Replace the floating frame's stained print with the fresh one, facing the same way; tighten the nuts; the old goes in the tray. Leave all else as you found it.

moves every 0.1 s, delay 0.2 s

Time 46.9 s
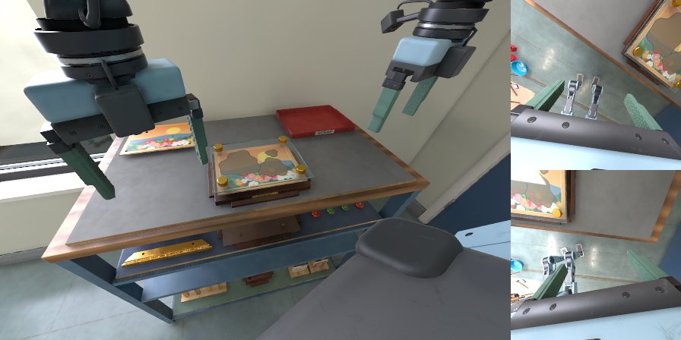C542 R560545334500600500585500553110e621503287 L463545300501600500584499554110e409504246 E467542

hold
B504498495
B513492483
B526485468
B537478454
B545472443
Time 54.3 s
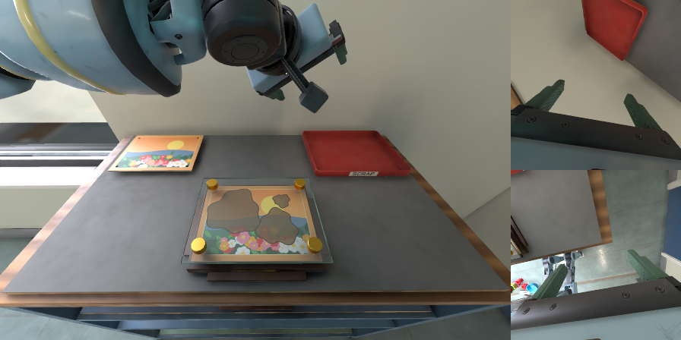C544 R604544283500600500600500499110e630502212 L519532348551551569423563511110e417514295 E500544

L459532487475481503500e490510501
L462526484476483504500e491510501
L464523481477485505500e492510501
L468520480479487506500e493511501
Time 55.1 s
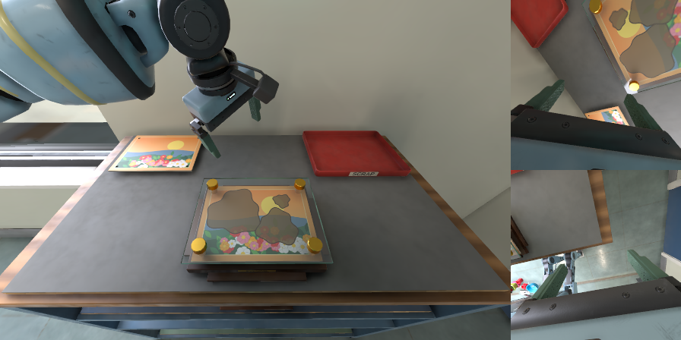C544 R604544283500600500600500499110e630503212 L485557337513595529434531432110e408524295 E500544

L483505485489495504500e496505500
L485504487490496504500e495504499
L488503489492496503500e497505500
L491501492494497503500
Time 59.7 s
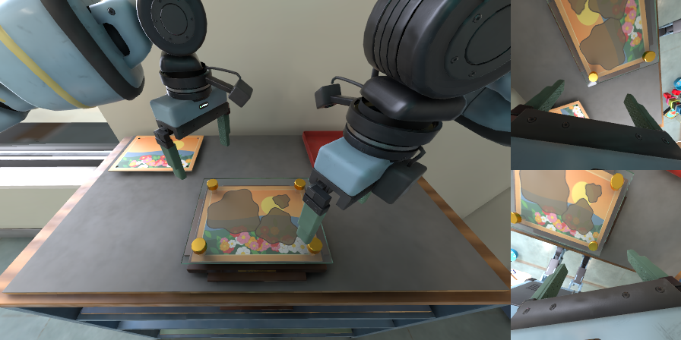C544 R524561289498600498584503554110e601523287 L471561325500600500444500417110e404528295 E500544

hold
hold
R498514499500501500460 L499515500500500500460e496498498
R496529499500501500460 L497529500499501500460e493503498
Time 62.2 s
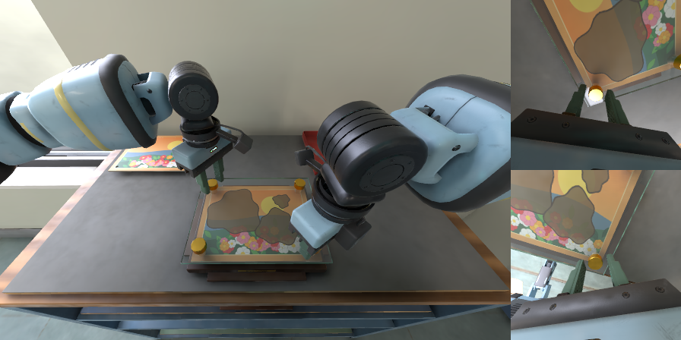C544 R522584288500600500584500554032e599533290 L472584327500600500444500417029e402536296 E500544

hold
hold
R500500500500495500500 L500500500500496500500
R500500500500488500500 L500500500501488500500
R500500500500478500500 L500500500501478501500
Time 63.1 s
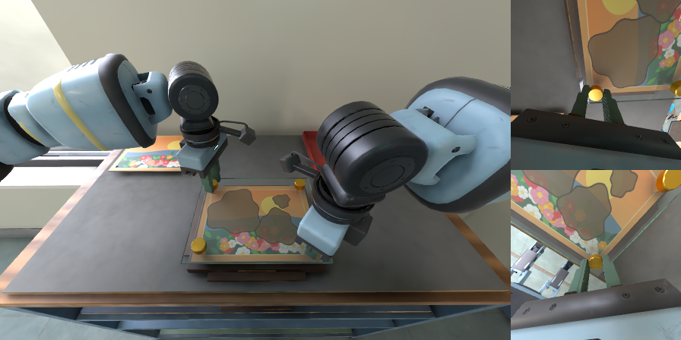C544 R522584288500600500556500583025e599534291 L472584327500600500480500402025e402536296 E500544

R500500500499442500500 L500500500502445500500e499495499
R500500499499442500500 L500500499502445501500
R500500499499441499500 L500500499501444501500
R500500499499441499500e498505501 L500500499501444500500e501494498
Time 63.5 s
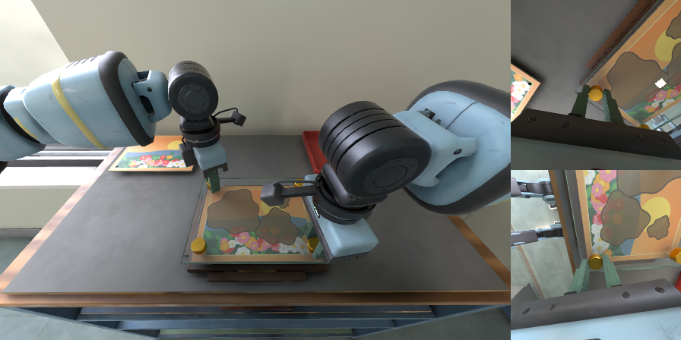C544 R522584289500600501475499597025e599537291 L472584327500600500557500418025e402534295 E500544

R500500499498441499500 L500500499502444500500
R500500499498441499500 L500500499502444501500
R500500499499441499500e498505501 L500500499501444501500e502495499
R500500499499441499500 L500500499501444500500
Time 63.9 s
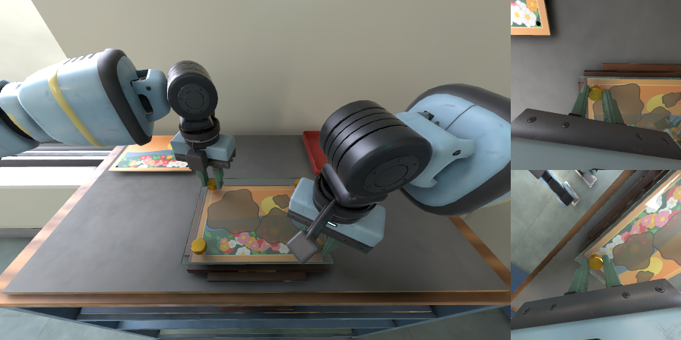C544 R522584289499600500409499541025e599540291 L472583327500600501599500490025e402532295 E500544

R500500498499441499500 L500500499501444500500e501493499
R500500498499441499500 L501500499501444500500
R501500498499441499500e498505501 L501500499501444500500
R501500499499441499500 L501500499501444500500
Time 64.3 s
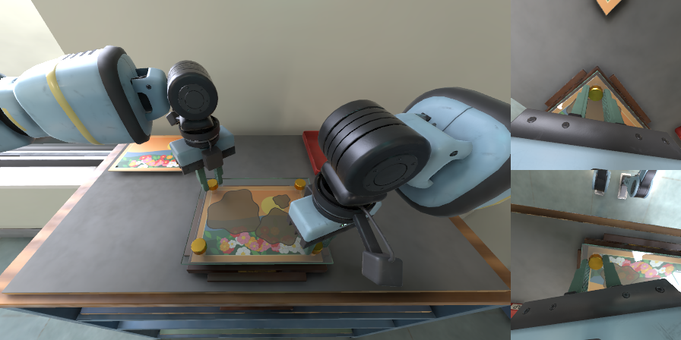C544 R522584289499600500411499455025e598543292 L471583327500600500573500568025e402529294 E500544

R501500499499441499500 L501500500501444500500e502492499
R501500499499454499500 L501500500502457500500
R501500500499478500500 L501500500501479500500
hold
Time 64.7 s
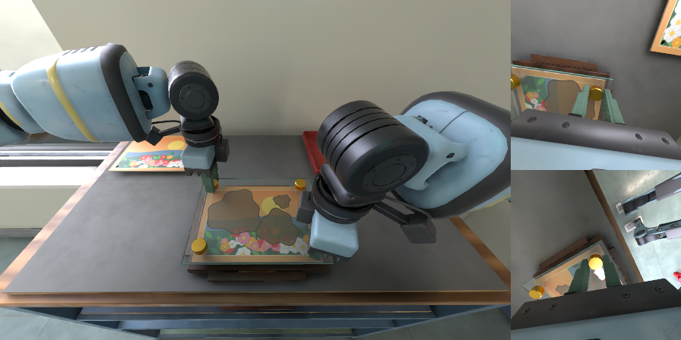C544 R522584288500600500477500403025e597546292 L472584327500600499500501600025e402527294 E500544

hold
R501500500500525500510e504482498 L501500500500525500510
R501500500500550500509 L501500500500550500509
R501500500501559500500e503486498 L500500500499559500500e499505501
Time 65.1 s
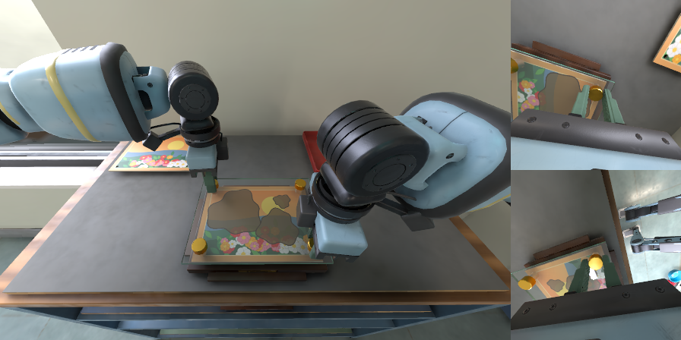C544 R522584288500600500483500401025e597547292 L471583327500600500494500600025e402526294 E500544

R500500500501559500500 L499499501499558500500
R500500500500559500500 L500500501499558500500
R500500500500558501500e502492498 L500501500498559500500e499506501
R500500501501558501500 L500500500498559500500
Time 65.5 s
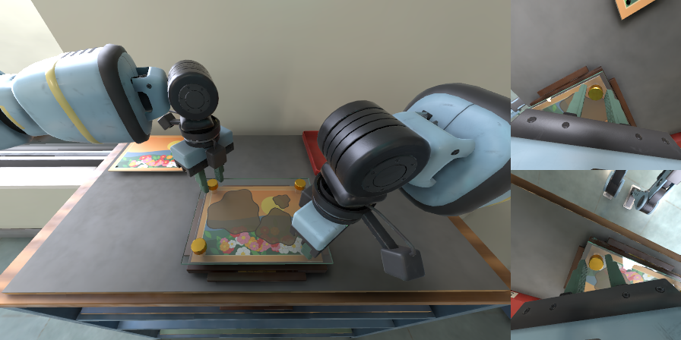C544 R522584288500600500413500450034e598540292 L472583327500600501572500569034e402528294 E500544

R500500500501559500500 L500499500499559500500
R499500500501559500500e501492500 L500500500499558500500e499505502
R499499500501558500500 L500500500499558500500
R501500500500558500500 L500501500499559500500e500505502
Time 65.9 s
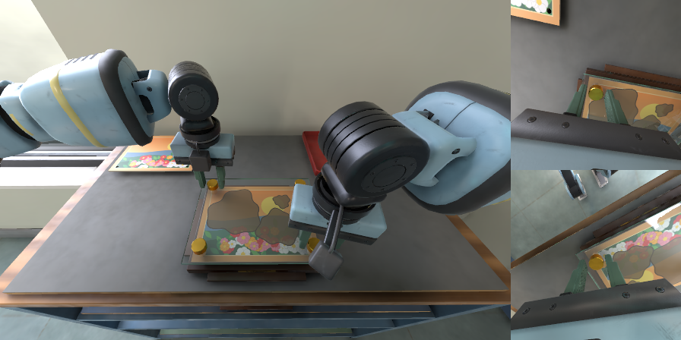C544 R522584288500600500407500536034e599537291 L472584327500600500599500486034e402532295 E500544

R500500500500559501500e500492498 L500500500498559500500
R500500500501559500500 L500499500499559500500
R500499500501558500500e500490498 L501500500499558500500e501502500
R500500500501558501500 L500501500499558500500
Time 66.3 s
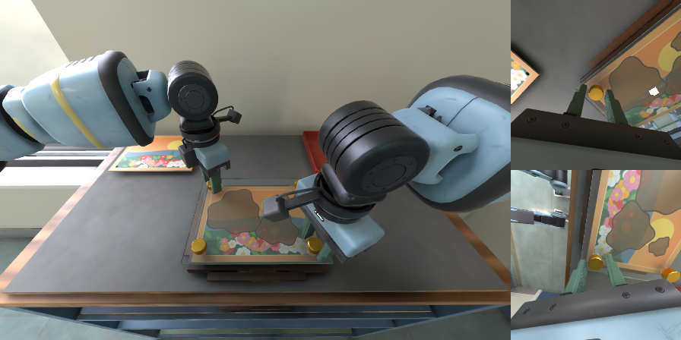C544 R522584288500600500470500595034e599534290 L471583327500600500552500414034e402534295 E500544

R501500500501559500500 L500500500499559500500
R500500500500559500500e500490498 L500500500498559500500e501503500
R499500501500559501500 L500500500499559500500
R500500500501558501500 L500499500499558500500
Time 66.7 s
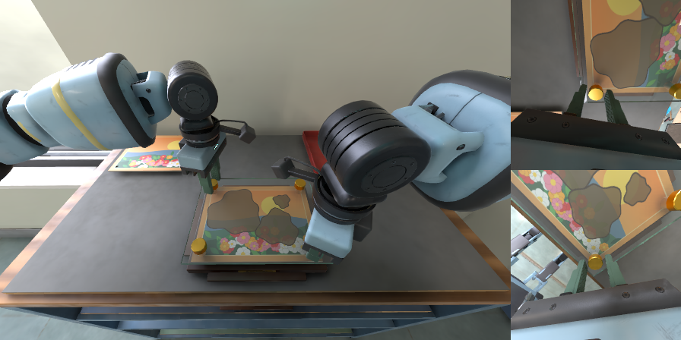C544 R522584288501600500555499583034e599530290 L471583327500600500465500406034e402536296 E500544

R501500500501559500500e500490497 L500500500499559500500e500503499
R500500500500558500500 L500500500499559500500
R500500500501558501500 L500500500499558500500
R500500500501559501500e500490497 L500501500498558500500e500502501
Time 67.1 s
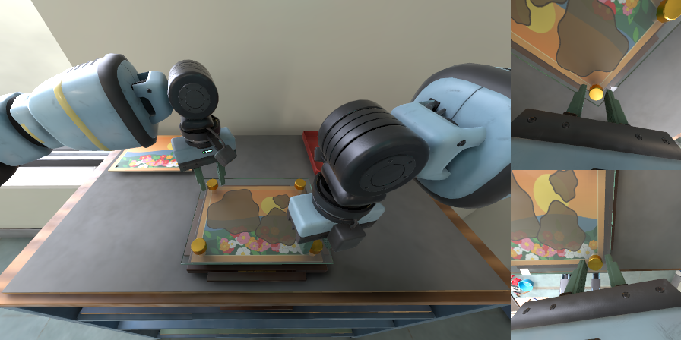C544 R522584288501600500600499510034e599525289 L471583327500600500405500468034e402537296 E500544

R500499500501559501500 L501500500499559500500
R500499500500559501500e500489496 L500499500499559500500
R500500500500554500500 L500500500499554500500
R500500500500534500500 L500500500499534500500
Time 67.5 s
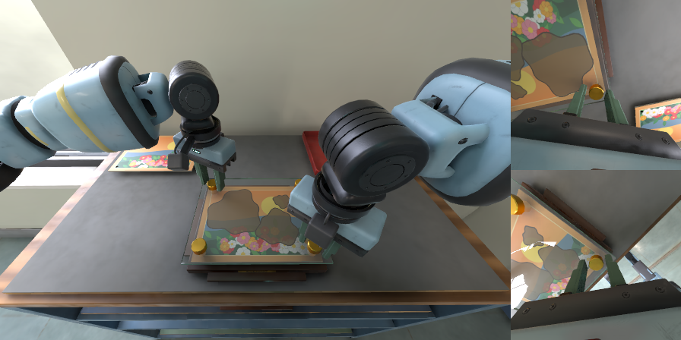C544 R522584288500600500570500429034e599521288 L472583327500600500416500554034e402538296 E500544

R500500500
R500500500500502500500 L500500500
R500500500 L500500500500500500500
hold
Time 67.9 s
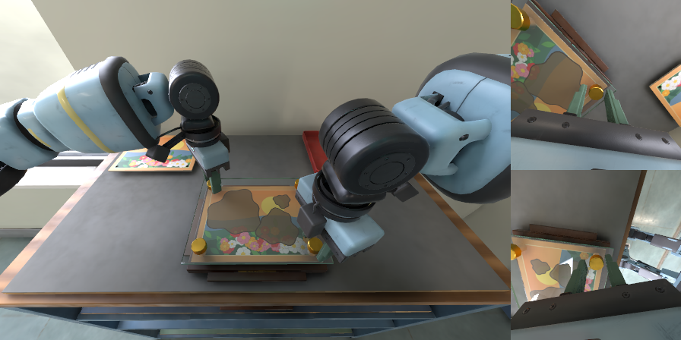C544 R522584288500600499535499406034e599519287 L472583327499600500444500583034e402539296 E500544

hold
R500500500500475500481 L500500500501475500481e498497499
R500500500500450500500 L500500500501450500500
R500500501500442500500e501509503 L500500500501442500500e498496500
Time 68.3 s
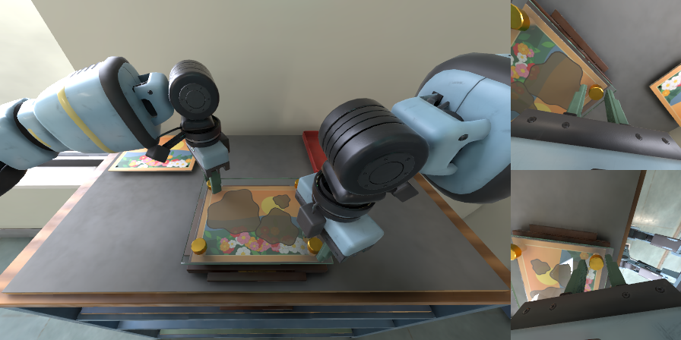C544 R522584288500600500540500408031e599519287 L472583327499600500440500580032e402539296 E500544

R500500500499442499500 L500500500501442500500
R500500500499441499500 L500500500501441500500e499495499
R500500500499441500500 L500500500501441500500
R500500500499442500500e500509502 L501500500502442500500
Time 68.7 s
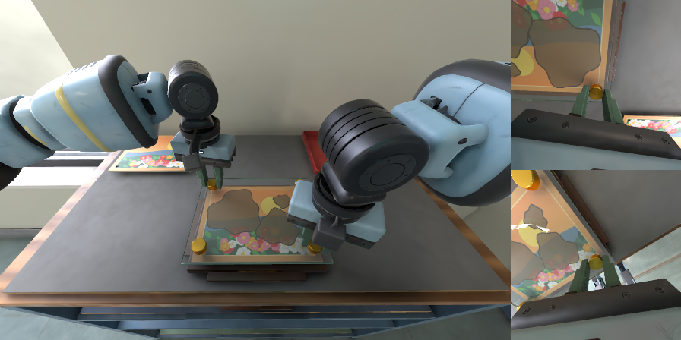C544 R522584288500600500596500471024e599523288 L471583327500600500400500506025e402538296 E500544

R500500500499442499500 L501500500502442501500e501496500
R500500500500441499500 L501500500501441500500
R501500500500441499500 L501500500501441500500e499495499
R501500500499442499500 L501500500501441500500
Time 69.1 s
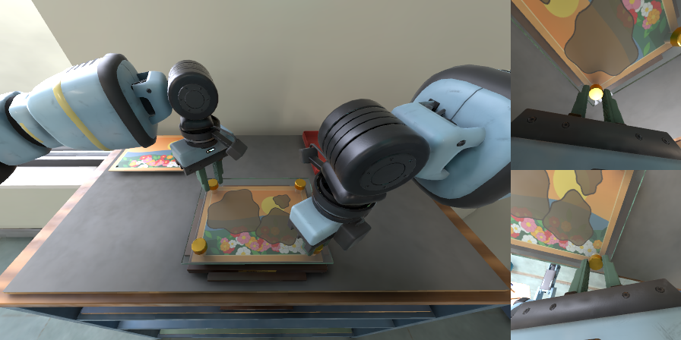C544 R522584288500600500583500556024e599527289 L471583327500600500433500426025e402537296 E500544

R501500500499442499500e499508502 L501500500501441500500
R501500500499441499500 L501500500502442500500
R501500500499441500500e500506501 L501500500502442500500e499495500
R500500500499442500500 L500500501502441500500
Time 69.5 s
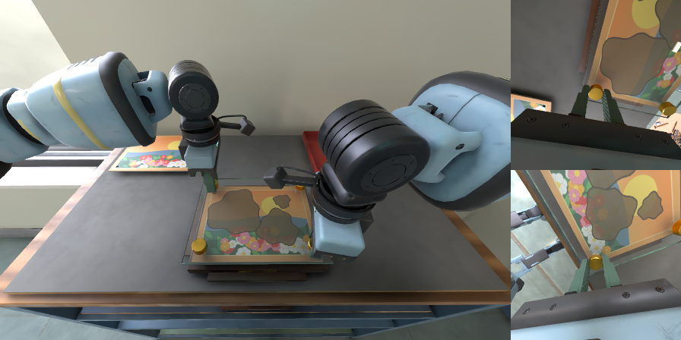C544 R522584288500600500508500600024e599531290 L472583327500600499516499401025e402535296 E500544

R500500500499442499500 L500500501502441500500e500495499
R500500500499441499500 L500500501502441500500
R500500500499441499500e500507501 L500500501502441501500e501493498
R500500500499441500500 L500500501501441501500
